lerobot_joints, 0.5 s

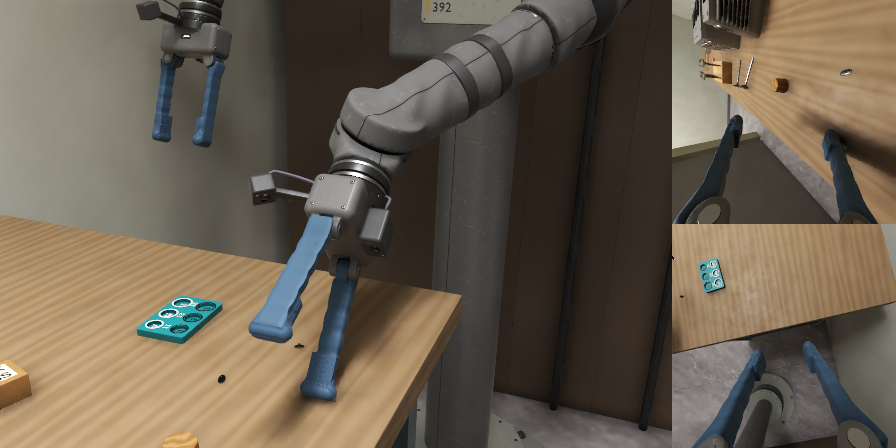R joints 87 62 -91 117 -136 90 29, 541 -290 154, 34 1 -94, 3 -100 0, 60. L joints 80 3 -114 34 -139 42 -29, 875 122 64, 77 9 -63, -63 -7 -77, 124. Camera 1295 392 365, -82 -46 -34, -48 87 0
{"right_j1.pos": 86.8, "right_j2.pos": 61.6, "right_j3.pos": -90.7, "right_j4.pos": 116.9, "right_j5.pos": -136.2, "right_j6.pos": 90.5, "right_j7.pos": 29.1, "right_grip.pos": 49, "left_j1.pos": 79.8, "left_j2.pos": 2.9, "left_j3.pos": -113.7, "left_j4.pos": 33.9, "left_j5.pos": -138.7, "left_j6.pos": 41.6, "left_j7.pos": -28.8, "left_grip.pos": 100}

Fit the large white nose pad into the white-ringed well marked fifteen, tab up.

{"right_j1.pos": 86.8, "right_j2.pos": 61.6, "right_j3.pos": -90.7, "right_j4.pos": 116.9, "right_j5.pos": -136.2, "right_j6.pos": 90.4, "right_j7.pos": 29.1, "right_grip.pos": 49, "left_j1.pos": 81.0, "left_j2.pos": 4.9, "left_j3.pos": -114.8, "left_j4.pos": 39.3, "left_j5.pos": -141.7, "left_j6.pos": 43.6, "left_j7.pos": -24.8, "left_grip.pos": 100}
